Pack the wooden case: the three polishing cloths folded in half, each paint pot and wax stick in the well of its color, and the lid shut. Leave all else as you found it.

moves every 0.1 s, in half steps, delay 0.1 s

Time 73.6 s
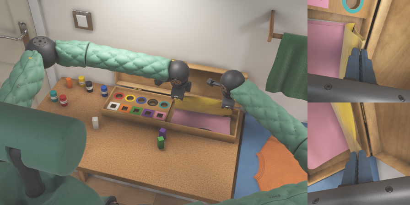C541 R576742521512589544525454585002e624694382 L528742535513589544525454585002e395674516

R491516476 L491516476502500499500e506508500
R490518474 L491516476504500499500
R491516476502500499500 L491518476
R491518476 L491518476502500499500
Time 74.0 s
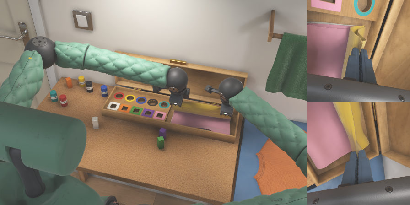C541 R575745517513588545525453585002e625695379 L527745531513588545525453585002e395674516

R491516476502500499500 L491516476502500499500
R491518476504500499500 L491516476
R491518476 L491518476502500499500
R491518478502500499500 L491520478504500499500
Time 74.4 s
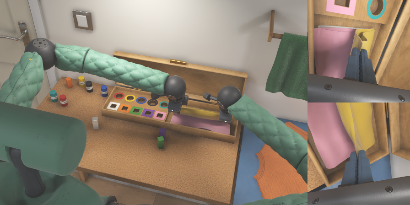C541 R573751511513587547525451584002e626697374 L525750525514588546525452584002e395676516

R491520478 L491520478
R491520478502500499500 L491522476
R491518478 L491520478
R492518479 L492520479502500499500
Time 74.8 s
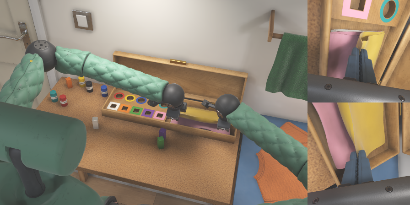C541 R572755507513587548525450583002e626698371 L524755521514587547525450583002e395678516

R492516481 L492516481
R496512485 L494510485
R495508489 L495506489e510508499
R496502493 Le510506499
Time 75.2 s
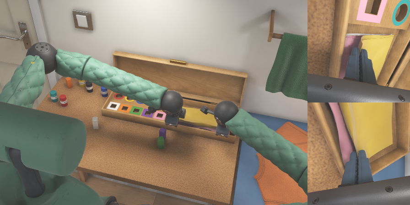C541 R571759504513587548524450583002e626699369 L523759518514586548525450583002e395680517

R497498497
L498498499
hold
hold
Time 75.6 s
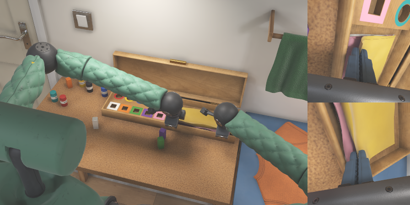C541 R571759503513587548525450583002e627700368 L523759517514587548525450583002e395680517

hold
R498494501499502498500 L500492500498500501500
R499490502498502499510 L501490502496500501510
R499490502498500499500 L499490502
L498492501
